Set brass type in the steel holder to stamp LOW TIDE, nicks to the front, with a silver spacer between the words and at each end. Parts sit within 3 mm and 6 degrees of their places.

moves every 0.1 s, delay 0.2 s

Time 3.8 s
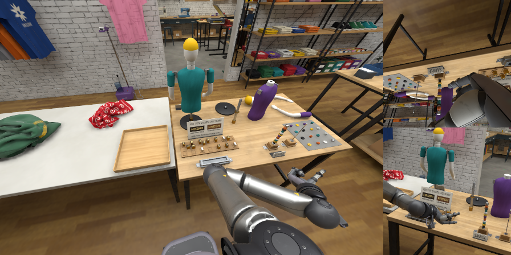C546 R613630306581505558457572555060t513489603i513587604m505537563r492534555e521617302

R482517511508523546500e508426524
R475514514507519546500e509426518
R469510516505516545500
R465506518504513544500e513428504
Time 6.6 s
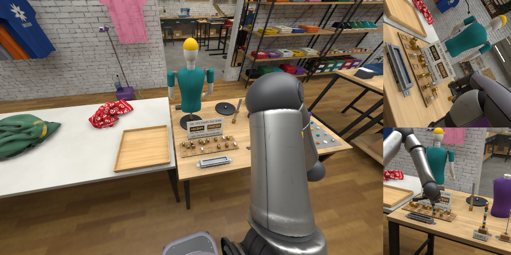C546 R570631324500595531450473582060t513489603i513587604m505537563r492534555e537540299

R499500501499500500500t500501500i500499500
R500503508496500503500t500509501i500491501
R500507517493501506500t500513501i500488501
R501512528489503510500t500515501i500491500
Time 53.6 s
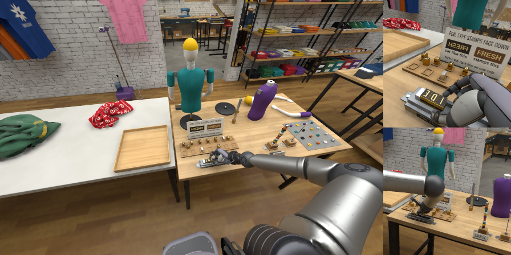C546 R528663339440579490483500599018t513519604i513562605m506537558r491534552e598584277

R499490499m500499504
R499482499m500500502
R500475507501500497500r500500501
R503473519502500491500
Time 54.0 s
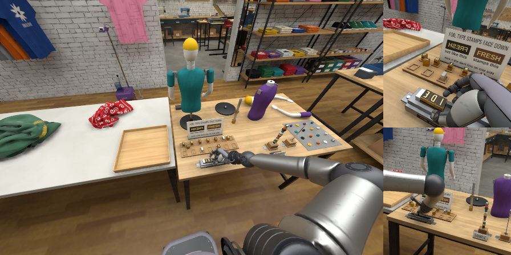C546 R528660339439579490483500599018t513518604i513561605m505536562r491534555e598582277

R508476533503500484500
R512484544503500480500
R512491548504499478500
R511496549504499477500
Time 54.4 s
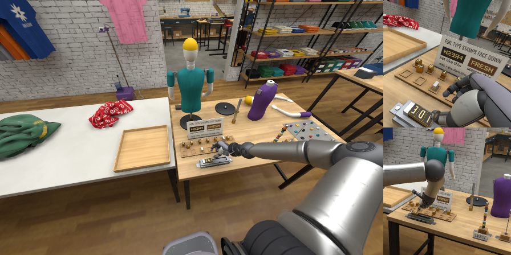C546 R530653348451587492483500598018t513518604i513561605m505537562r491534555e589565286

R510497548505499477500
R509498548505499477500
R508501545504499479500
R507505541504499481500
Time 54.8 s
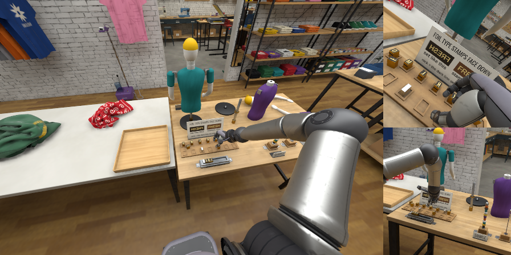C546 R535653364476597495481500598018t513518604i513561605m505537562r491534555e571556298

R506511532503499485500
R503515521503500490500
R501515510
R500509503501500498500
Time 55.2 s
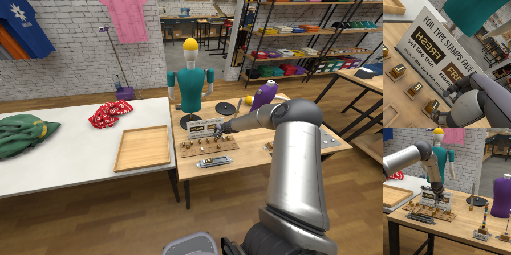C546 R538656376494600498480500598018t513518604i513561605m505537562r491534555e558558305

hold
hold
hold
hold
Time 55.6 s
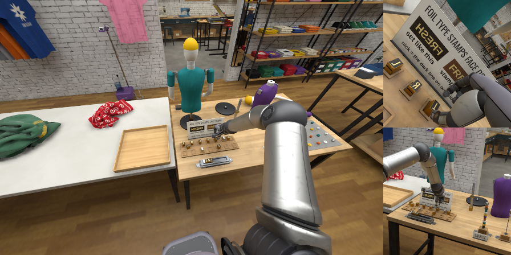C546 R538659377496600499480500598018t513518604i513561605m505537562r491534555e556560306

R500505498500502499500
R500511498500503499500
R500514498
R499512499
R500508499
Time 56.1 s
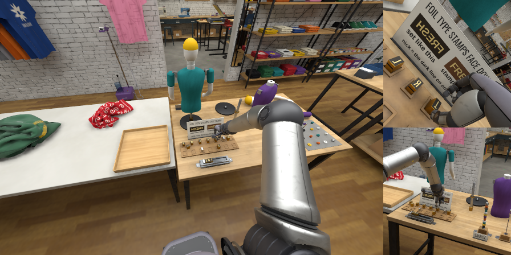C546 R539661377497600499482500598018t513518604i513561605m505537562r491534555e552561308

hold
hold
R499499499
hold
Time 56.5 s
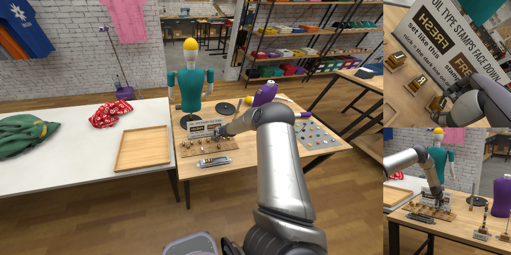C546 R539664377497600499483500599018t513518604i513561605m505537562r491534555e552562308

hold
Rt500504500i500496500
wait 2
Rt500503500i500496500
Rt500503500
Rt500503500i500496500
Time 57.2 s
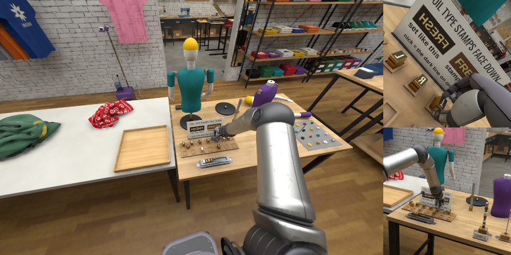C546 R539664377497600499483500599012t513522604i513557605m505537562r491534555e552562308

Rt500503500i500496500
Rt500499500i500498500
Rt500505499i500495499r500500499
Rt500512497i501490497m500500497r500500498
Rt501517494i502485494
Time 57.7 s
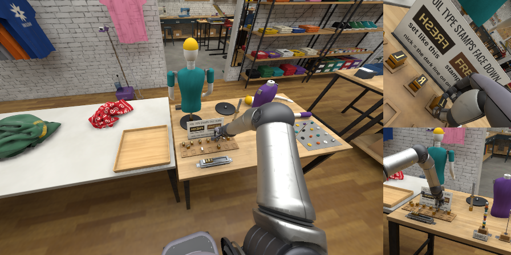C546 R539664377497600499483500598008t513525604i513553605m505537562r491534555e552562308

Rt501516495r500500497
R499493499t502517495i503484495m500500497
R499481499i503484495r500500498
R499473495500493500500m500500497r500500498
R496471490500480501500m500500497r500500498
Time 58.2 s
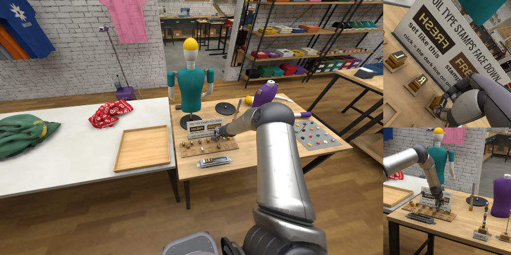C546 R539663377497600499483500598006t513526604i513553605m505537558r491534552e552561308

R495476484499468501500
R497480484500460500500m500500498r500501498
R500484483501457500500
R500488482502455500500m500501498r500501498
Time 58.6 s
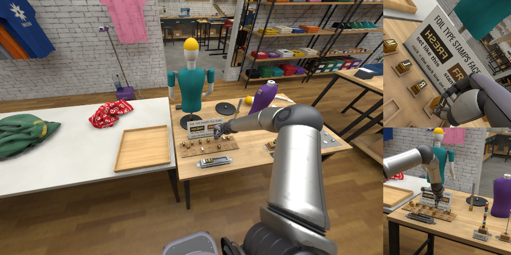C546 R537656374497600497460502592006t513526604i514553605m505537555r491534550e575567300

R498492481501455501500
R497495481501454501500
R496497481500454501500r500501499
R496498481500454501500
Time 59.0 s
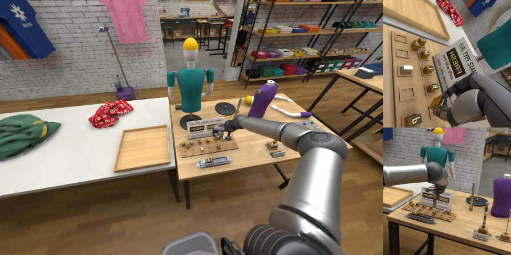C546 R537652367499600497416501555007t513526604i514553605m505538553r491535548e584579295

R495498481500454501500
R495499480500455501500
R495499480500455500500
R495499480500455500500
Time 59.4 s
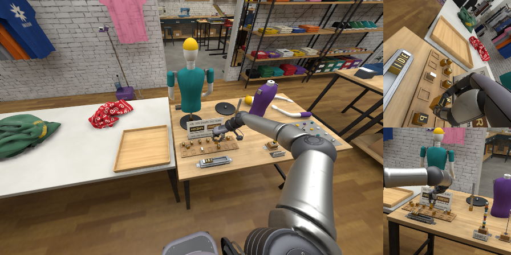C546 R536652361500600496400500504007t513526604i514553605m505538553r491536547e580582298

R496499481500455500500
R496499480500455500500
R496499480500455500500
R496499480500455500500
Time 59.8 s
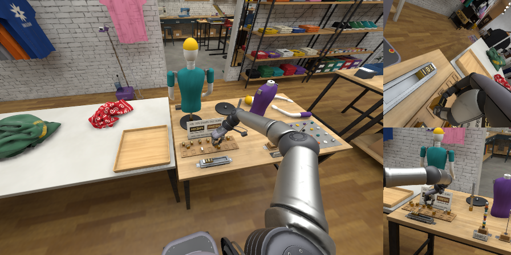C546 R535652355501600497409500459007t513526604i514553605m505538553r491536547e573583303

R496499480500455500500
R496500480500455499500e486501508
R496501480499455499500
R496503481500456500500t503516495
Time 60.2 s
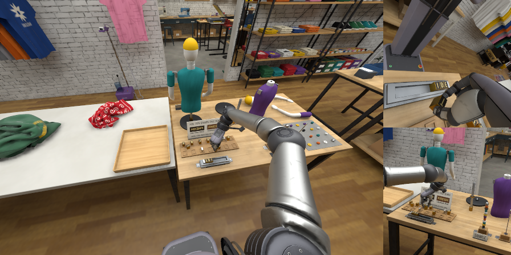C546 R534652349502600498442500419007t513526604i514553605m505538553r491536547e567582306

R496504482500458500500
R496506483500461500500
R497509485500468500500
R498512488499476499500
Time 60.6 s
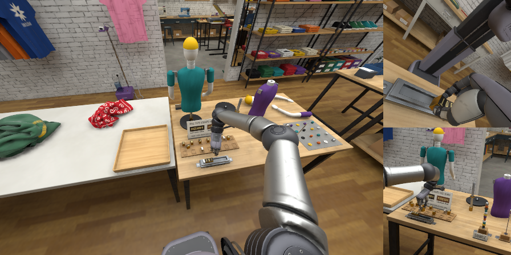C546 R532653342503600500490500401007t514526604i514553605m505538553r491536547e564581308

R498511492500485500500
R499507496
R499502498500497500500
hold
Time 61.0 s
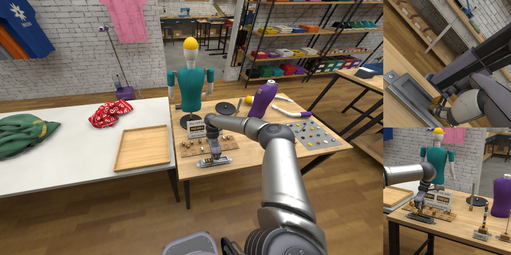C546 R532657339503600501517500401007t514526604i514553605m505538553r491536547e562581308

R499499499
hold
hold
R498501499
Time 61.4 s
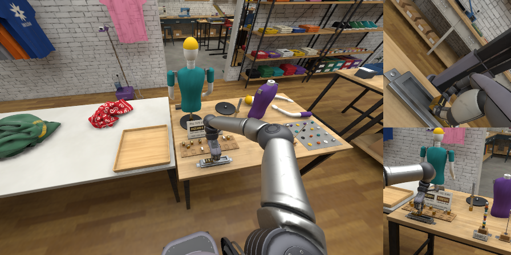C546 R532657339503600500518500402007t514526604i514553605m505538553r491536547e562581308

R497503499
R497505499
R497505499
R498505499
R498505499
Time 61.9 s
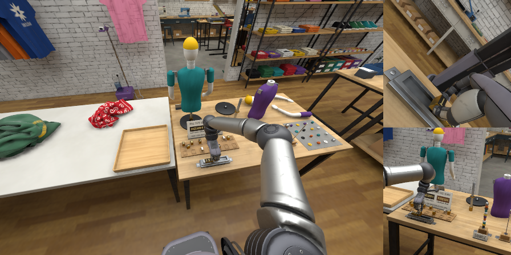C546 R531659339503600500518500402007t514526604i514553605m505538553r491536547e561582309

R498506499
R498505499
R498505499
R498503498
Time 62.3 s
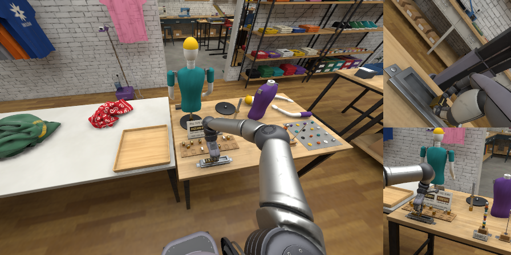C546 R531661339503600500518500402007t514526604i514553605m505538553r491536547e560583309

R498502498
hold
hold
R499500499t501513496i501487496
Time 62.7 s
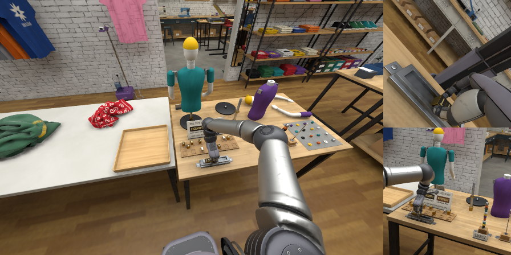C546 R530662339503600500518500402007t514526604i514553605m505538553r491536547e560584309

Rt500505499i500495499
Rt500499500i500501500
Rt500498500i501502500
Rt500497500i500503500
Rt500496500i500504500
Rt499494500i499505500m500499504r500499503
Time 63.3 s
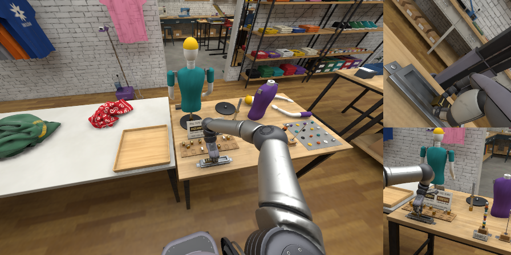C546 R530662339503600500518500402011t514524605i514556606m505538553r491536547e560584309

Rt499496500m500500505r500498505
Rm500500505r500498506
Rm500500505r500499505
R499498499m500499504
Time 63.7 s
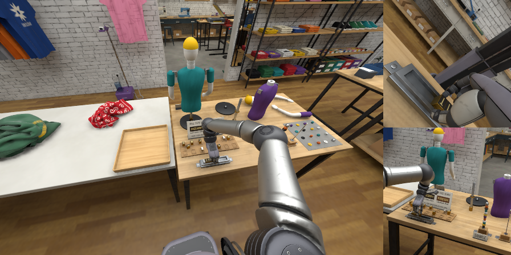C546 R530662339503600500518500402018t513519605i513560606m505537557r491534552e560584309

R499489499500501500500m500499504r500500502e505499498
R499478500500503500500m500500502
R498474503500514498500r500500501
R496478505500527497500
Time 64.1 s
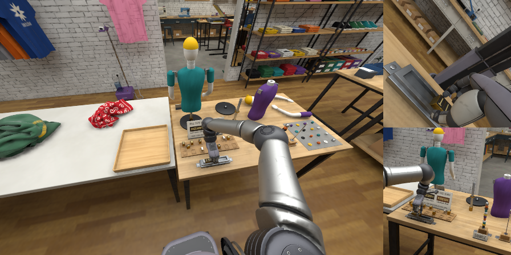C546 R530659339503600500517500401017t513519605i513561606m505536562r491534555e561583309

R493485507500538496500
R492490509499543496500
R492493510499544496500
R493496510498544496500
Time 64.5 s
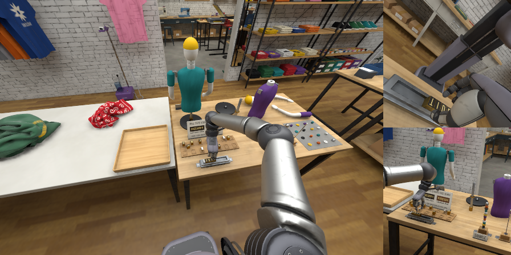C546 R528653341507600498480500402018t513518605i513561606m505537562r491534555e562582308

R493497509498545496500
R493498509498545496500
R493498509497545497500
R493498510497544497500e519502491
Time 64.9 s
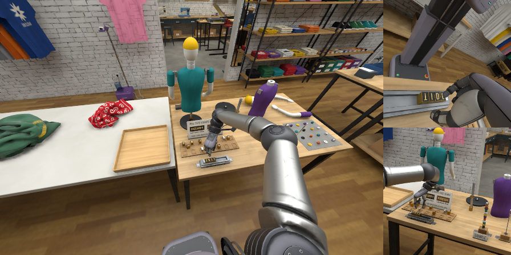C546 R526652344509599491433500425018t513518605i513561606m505537562r491534555e566582307

R493498510496544498500e520503488
R493499510496544498500
R493499509496545499500
R494500509496545499500
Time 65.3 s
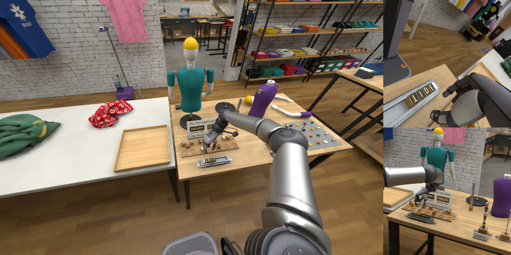C546 R524653348505598483405500468018t513518605i513561606m505537562r491534555e572583304

R494500509496545500500
R494499509496545501500
R494500509496545502500
R494500509496545502500
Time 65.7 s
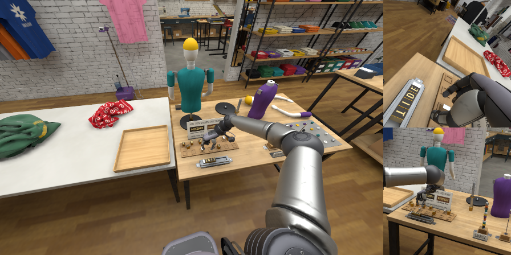C546 R521653352494597477404500527018t513518605i513561606m505537562r491534555e578581299

R494501508496545503500
R494501508497545503500
R494503508497545503500
R492504507497544504500
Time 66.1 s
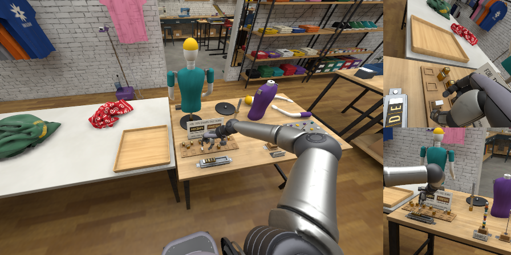C546 R520654354481596479426500567018t513518605i513561606m505537562r491534555e582576296

R493505507498541504500
R496506506499536504500
R501508506500528502500e442463518
R502512505500519501500
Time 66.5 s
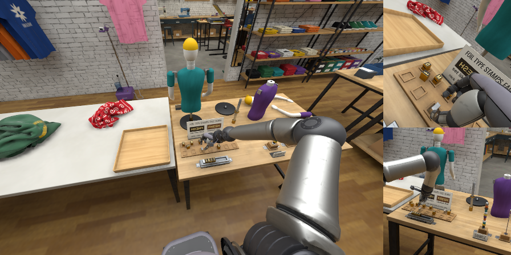C546 R516656357468594489470501595018t513518605i513561606m505537562r491534555e571561300

R501510503501511500500
hold
hold
R499500499500500500500
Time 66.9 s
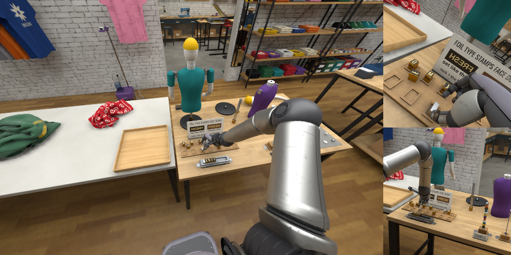C546 R517659359466594494483500598018t513518605i513561606m505537562r491534555e559556304

hold
hold
hold
R498505498
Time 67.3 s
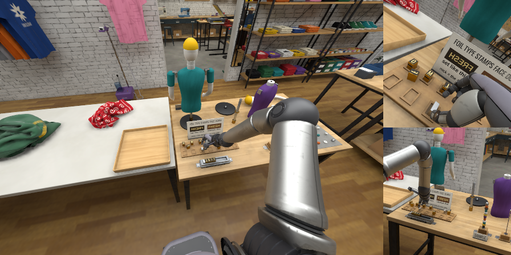C546 R517659359466594494482500598018t513518605i513561606m505537562r491534555e559556304

R497511498
R497514498
R497512499
R498508499
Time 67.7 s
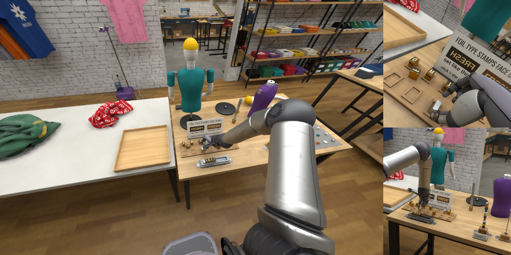C546 R516662358466594494482500598018t513518605i513561606m505537562r491534555e558558305

hold
hold
hold
hold
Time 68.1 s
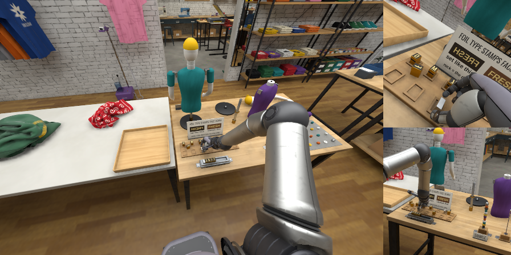C546 R516664358466594494482500598018t513518605i513561606m505537562r491534555e557560306

Rt499506500i499494500
hold
Ri500494500
Rt500505500i501493500
Rt500505500i501493500
Rt500503499i500496499
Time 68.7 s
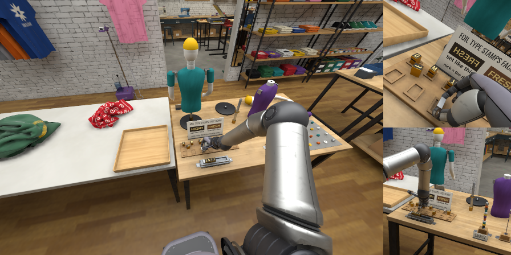C546 R516664358466594494482500598010t512524605i513555606m505537562r491534555e557560306

Rt501509497i501491497m500500499r500500499
Rt502516495i503485494m500500497r500500497
R499493499t502518494i503483494
R499483499t502519494i503482494m500500497
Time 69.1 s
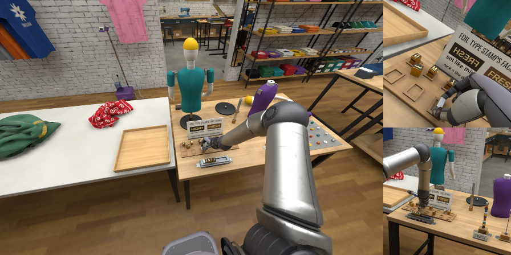C546 R516664358466594494482500598008t512525605i513553606m505537562r491534555e557560306

R505472494m500500497r500500498
R514466485r500500498
R526469474t502518494m500500497r500500498
R537480464
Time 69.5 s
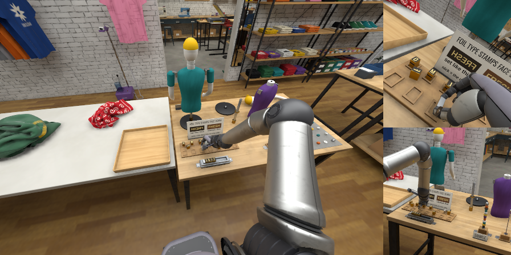C546 R517658357466594494482500598007t513525605i513552606m505537558r491534552e560554303

R539493461i502482493m500500498r500500498
R536504463m500500498
R528511471
R518516480m500500498r500501498
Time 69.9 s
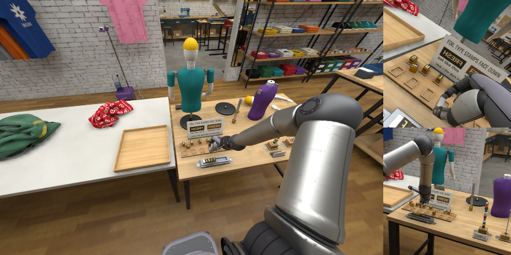C546 R530653345466594494482500598007t513525605i513552606m506537555r491534549e571549294

R509515489
hold
R501504498
Rm500501499r500501499
